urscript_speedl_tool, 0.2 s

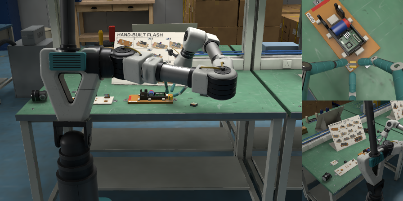R 84 543 1542, -31 92 26, 91 20 37, 25, tips 0 -19 200, 16 9 200, -17 9 200. Base. Camera 1398, -1 35 94, 100 2 0

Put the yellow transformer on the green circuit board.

speedl(in_tool([0.016, -0.008, -0.008, -0.22, -0.93, -1.12]), a=5)
rq_move(219)
set_thumb([0.000, 0.000, 0.000])
set_index([0.000, 0.000, 0.000])
set_middle([0.000, 0.000, 0.000])
set_base([0.000, 0.000, 0.00])
